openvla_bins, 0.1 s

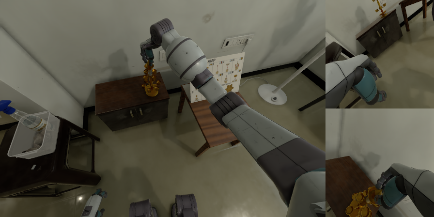R -88 -298 782, 0 52 85, -58 -70 42, 18, tips 22 38 153, 34 78 154, 9 76 154. L -339 538 699, 0 54 84, 12 84 -53, 45, tips 21 -25 153, 30 -91 154, 6 -91 154. Base. Head -7 58. Camera 1214, 0 -53 -85

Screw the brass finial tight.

128 128 128 128 128 128 2 128 128 128 128 128 128 128 128 128 128 128 128 128 128 128 98 128 128 128 128 128 128 128 128 128 128 128 128 128 128
